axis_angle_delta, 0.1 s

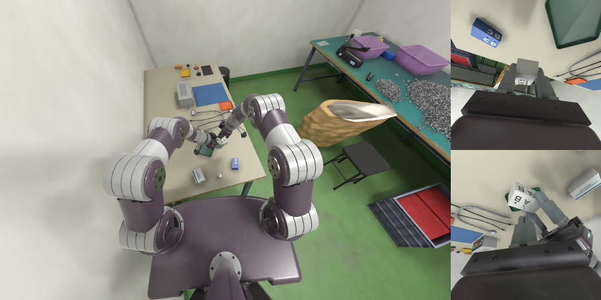R 537 -24 191, 16 41 -90, -93 38 1, 2. L 519 -8 137, 27 -51 -81, 88 48 -1, 39. Camera 12 -6 892, 52 -5 -85, -9 -100 0

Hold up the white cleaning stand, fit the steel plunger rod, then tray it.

right position: 0.0 -0.1 -0.5; rotation: 0.69 -0.73 0.00 0.7; gripper: 0.0
left position: 0.0 0.0 0.0; rotation: -0.85 -0.52 -0.07 0.1; gripper: 2.9
